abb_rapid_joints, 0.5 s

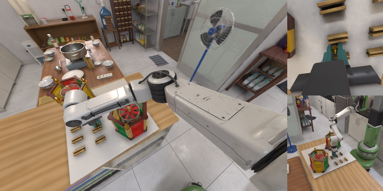R joints 9 71 -100 86 71 -79 -101, 833 284 865, 0 0 -100, -2 100 0, 17. Torso joints 488. Base. Camera 508 158 1403, 54 -31 -78, -49 -87 0
MoveAbsJ [8.6,71.0,-99.6,85.7,71.5,-79.5,-100.6], vmax, fine, tool0;
g_MoveTo 16.6;
Set_torso [487.6];
Set_base [0.0,0.0,0.0];

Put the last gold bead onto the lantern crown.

MoveAbsJ [14.3,79.0,-93.7,97.0,78.6,-87.7,-97.7], vmax, fine, tool0;
g_MoveTo 0.0;
Set_torso [489.0];
Set_base [0.1,0.0,0.0];
